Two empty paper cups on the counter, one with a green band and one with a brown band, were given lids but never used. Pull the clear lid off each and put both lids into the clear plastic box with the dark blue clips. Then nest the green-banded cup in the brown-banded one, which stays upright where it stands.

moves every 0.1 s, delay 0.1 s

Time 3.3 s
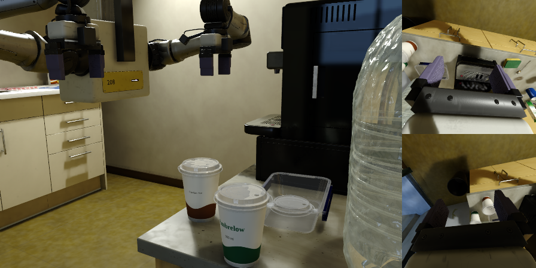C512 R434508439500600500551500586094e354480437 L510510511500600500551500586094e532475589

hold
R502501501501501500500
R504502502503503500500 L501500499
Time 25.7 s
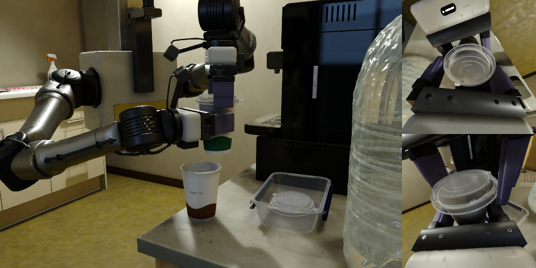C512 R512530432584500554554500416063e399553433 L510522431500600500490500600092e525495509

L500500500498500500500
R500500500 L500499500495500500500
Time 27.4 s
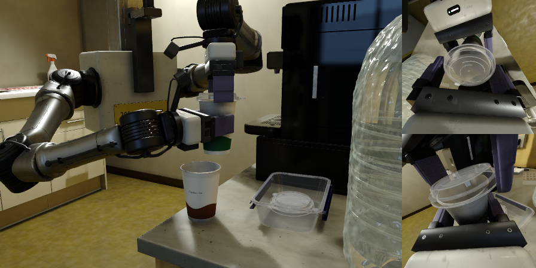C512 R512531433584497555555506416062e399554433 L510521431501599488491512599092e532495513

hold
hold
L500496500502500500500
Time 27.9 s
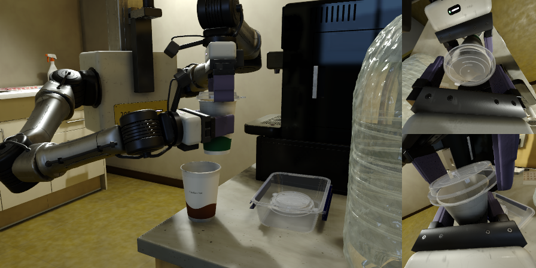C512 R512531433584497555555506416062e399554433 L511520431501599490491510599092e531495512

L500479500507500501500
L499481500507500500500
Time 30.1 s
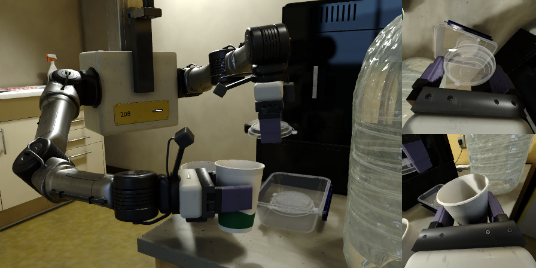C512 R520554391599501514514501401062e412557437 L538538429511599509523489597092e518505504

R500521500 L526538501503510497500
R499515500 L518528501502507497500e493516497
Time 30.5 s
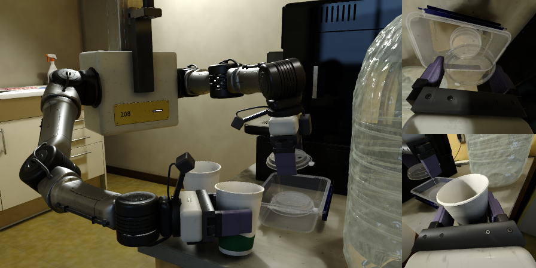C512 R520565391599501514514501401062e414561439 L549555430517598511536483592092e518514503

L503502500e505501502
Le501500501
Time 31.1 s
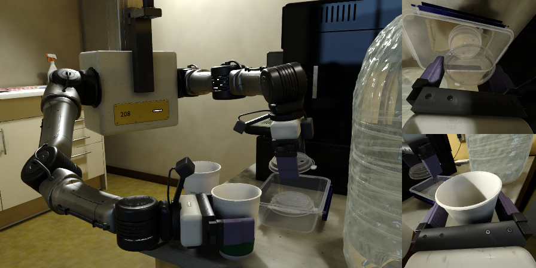C512 R520566391599501514514501401094e414562440 L550556430518598511537483591092e520515504

hold
hold
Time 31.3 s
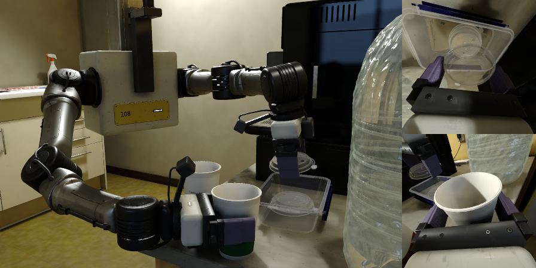C512 R520566391599501514514501401094e414562440 L550556430518598511537483591092e520515504

hold
hold
hold
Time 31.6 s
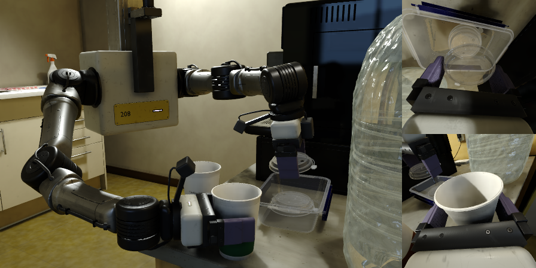C512 R520566391599501514514501401094e414562440 L550556430518598511537483591092e520515504

hold
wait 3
R499497499500500500497 L500506500
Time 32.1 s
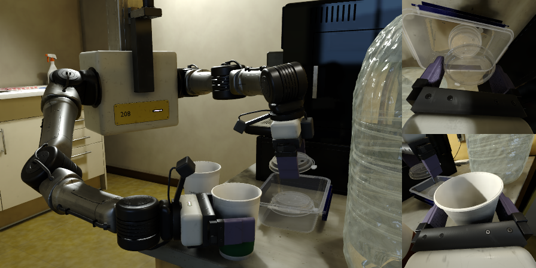C512 R520566391599501514514501401094e414562440 L550556430518598511537483591092e519515504

R499494498 L501512500e492507497
R499492498 L502519500e497510499
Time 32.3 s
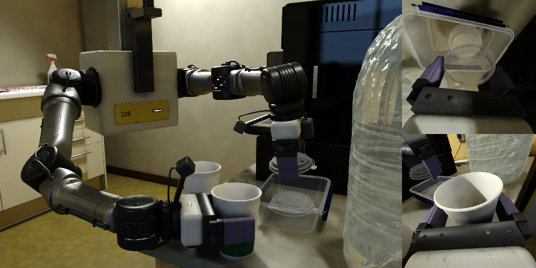C512 R520565391599501514514501401094e414562439 L550557430518598511537483591092e520515504

R498491498500500500497 L501523499e497512499
R498492498 L503524501e494513498
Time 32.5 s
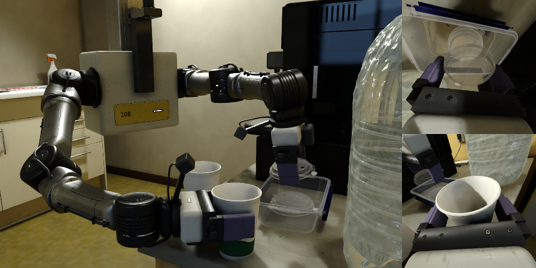C512 R520564390599501514514501401091e414561439 L550560430517598511537483591092e519517503

R499494499500500500497 L502523501
R499496499 L502519501
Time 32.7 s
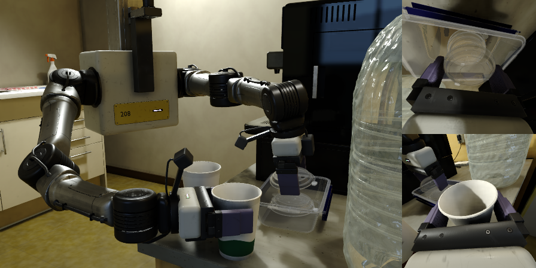C512 R519562390599501514514501401088e413560438 L551566430517598511537483591092e517520503

R500498500500500500497 L501514501500500500510e497508499
L501508500e496505499
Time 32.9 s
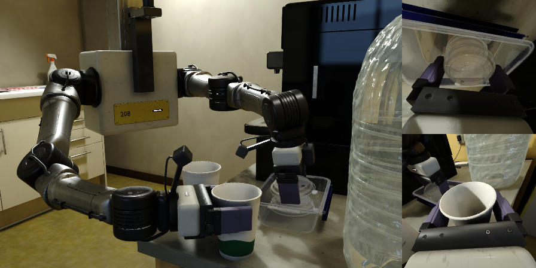C512 R519561389599501514514501401085e413560438 L551571430518598511537483591092e517522503

R500500500500500500497 L500502500
hold
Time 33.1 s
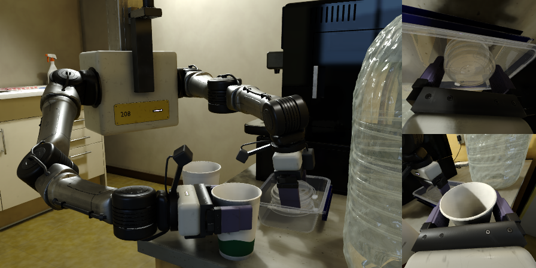C512 R519561390599501514514501401082e413560438 L551573431517598511537483591092e516524503

R500500500500500500497
hold
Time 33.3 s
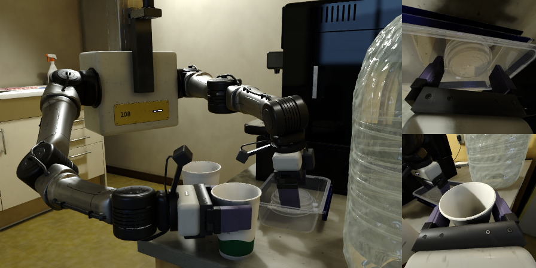C512 R519561389599501514514501401079e413560438 L551573431517598511537483591094e516524503

R500500500500500500497
hold
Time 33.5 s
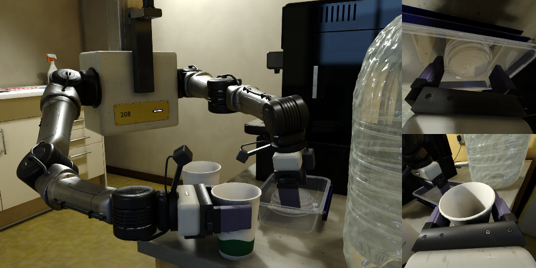C512 R519561389599501514514501401077e413560438 L551573431517598511537483591094e516524503

hold
R500500500500500500497
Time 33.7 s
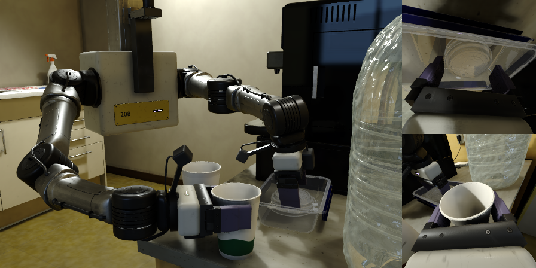C512 R519561389599501514514501401075e413560438 L551573431517598511537483591094e516524503

hold
hold
R500500500500500500497
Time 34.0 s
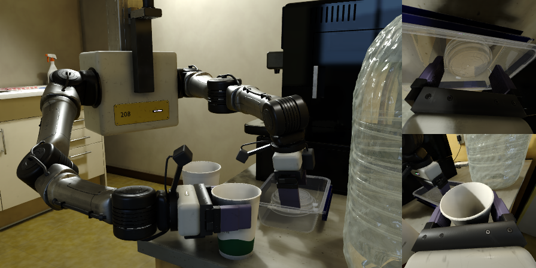C512 R519561389599501514514501401074e413560438 L551573431517598511537483591094e516524503

hold
R500497500 L499497500
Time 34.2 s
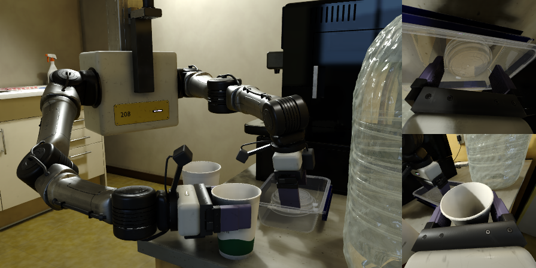C512 R519561389599501514514501401073e413560438 L551573431517598511537483591094e516524503

R500491500 L499492499
R501479499500500500497 L498481498500501500500
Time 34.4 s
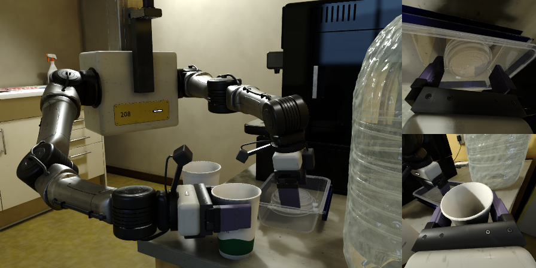C512 R519560389599501514514501401072e413560438 L551572431517598511537483591094e516524503

R501467499 L497469498e508483502
R501458499 L496460498500504500500e515477505
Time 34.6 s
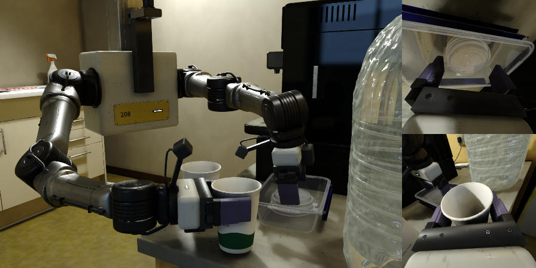C512 R519558390599501514514501401072e412558437 L551570430517598511537483591094e516522502

R501453499 L496454498500510500500e516473507
R498452505500500500497 L496452499500515500500e512472505
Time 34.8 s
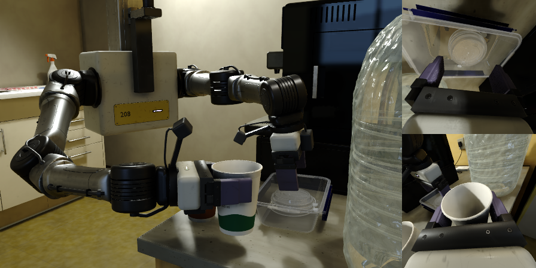C512 R519547389599501514514501401070e411554435 L550560430518598511540483590094e519517504

R494455514 L495452499500516501500e502473504
R489466525 L495454499500515501500
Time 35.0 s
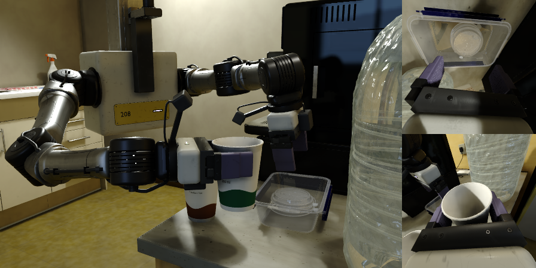C512 R519539389599501514514501401070e409549433 L549552429519598509547483587094e522510505

R484482536 L494458499500514500500
R480493543e458495497 L495466500500511500500
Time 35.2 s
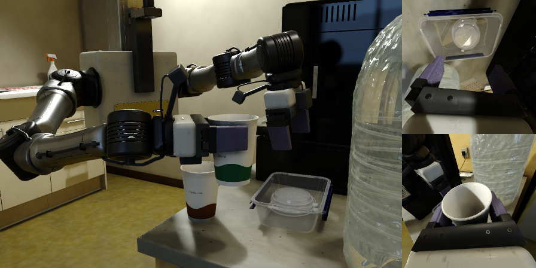C512 R517529395599501514514501401069e404546431 L548539429519598506559483579094e520505505

R480499546500499500497 L497477501500508500500e492488501
R480501545 L498488501e505492505
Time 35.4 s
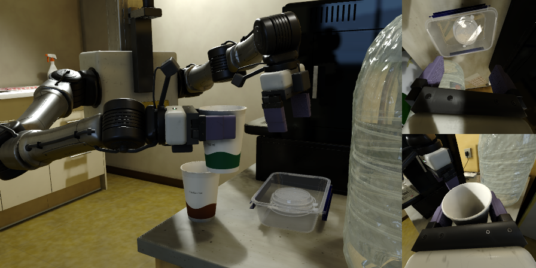C512 R513527404599501514514501401069e394545430 L547531429520598504566484573094e516501504

R483502542 L501496501500501500500e507497503
R486501534 Le502500501
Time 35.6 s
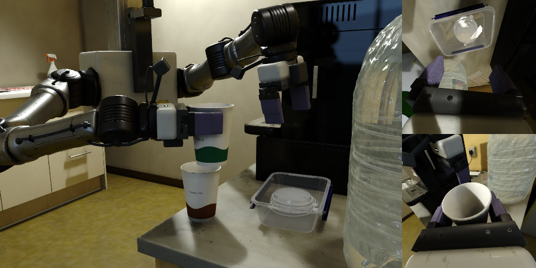C512 R508527414599501514514501401068e386543430 L546528429520598503569484571094e518499505

R490501523
R494500512
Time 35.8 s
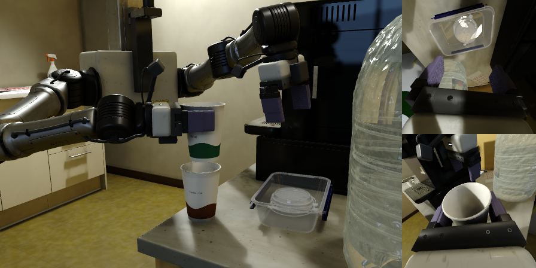C512 R505527422599501514514501401067e380541430 L546528429520598503569484571094e518499505

R498500504500500500500
hold
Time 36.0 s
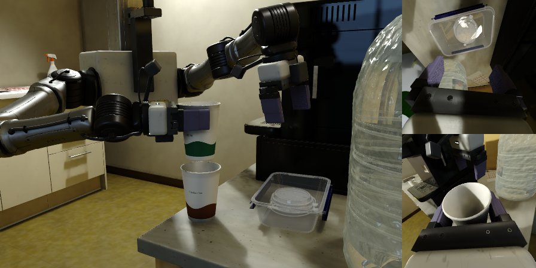C512 R503527425599501514514501401067e378540431 L546528429519598503569484571094e518499505

hold
L500500500
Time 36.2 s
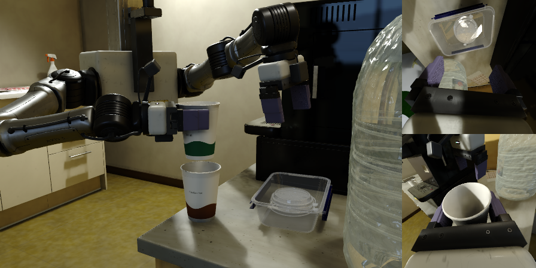C512 R503527425599501514514501401067e378540431 L546528429520598503569484571094e518499505

R500503500
R501508500
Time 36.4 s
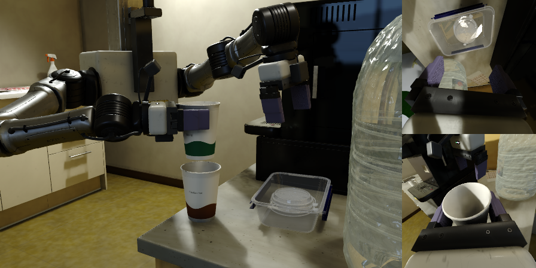C512 R503527425599501514514501401067e378540431 L546528429520598503569484571094e518499505

R501517500
R501526500
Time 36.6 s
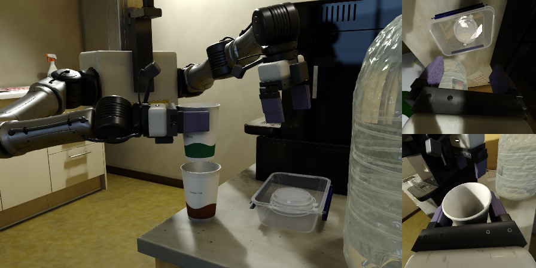C512 R503529425599501514514501401067e378541431 L546528429520598503569484571094e518499505

R500530500
R500529500
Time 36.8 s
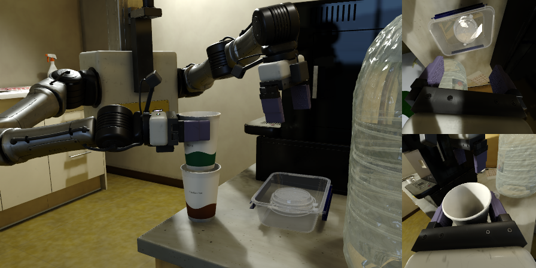C512 R503534425599501514514501401067e378545432 L546528429520598503569484571094e518499505

R500525500
R500519500
